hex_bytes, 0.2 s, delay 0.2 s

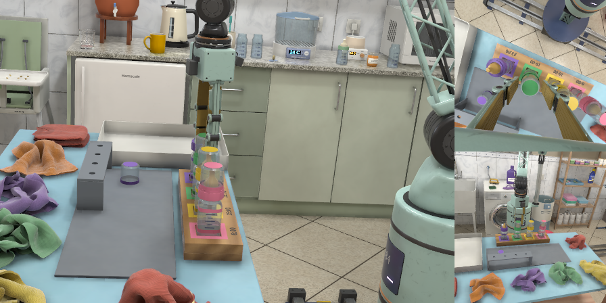R -15 490 1594, 0 100 0, 35 0 -94, 67. Base. Camera 683, 2 31 95, 100 -8 0

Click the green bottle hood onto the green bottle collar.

7FD80C6FF8008008009DF800800800
